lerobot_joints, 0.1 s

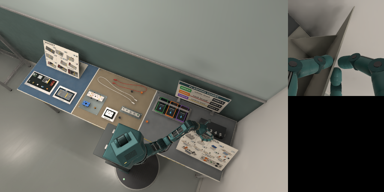R joints -55 27 89 -20 -69 108, 534 365 263, 86 -24 -44, -1 -89 46, 10, tips 0 -14 149, 11 6 147, -11 6 147. Torso joints 828. Base. Camera 221 -121 1848, -18 36 -91, 92 39 -3
{"j1.pos": -54.6, "j2.pos": 27.2, "j3.pos": 88.7, "j4.pos": -19.9, "j5.pos": -69.4, "j6.pos": 108.3, "grip.pos": 7, "thumb_x.pos": 0.0, "thumb_y.pos": -14.4, "thumb_z.pos": 149.3, "index_x.pos": 10.8, "index_y.pos": 6.2, "index_z.pos": 146.5, "middle_x.pos": -11.0, "middle_y.pos": 6.3, "middle_z.pos": 147.1, "t1.pos": 828.0, "forward.pos": 0.0, "left.pos": 0.0, "turn_left.pos": 0.0}

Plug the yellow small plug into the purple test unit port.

{"j1.pos": -54.6, "j2.pos": 27.6, "j3.pos": 88.8, "j4.pos": -19.2, "j5.pos": -69.8, "j6.pos": 107.9, "grip.pos": 6, "thumb_x.pos": 0.0, "thumb_y.pos": -14.1, "thumb_z.pos": 149.0, "index_x.pos": 9.8, "index_y.pos": 5.2, "index_z.pos": 146.5, "middle_x.pos": -9.9, "middle_y.pos": 5.3, "middle_z.pos": 147.1, "t1.pos": 828.0, "forward.pos": 0.0, "left.pos": 0.0, "turn_left.pos": 0.0}
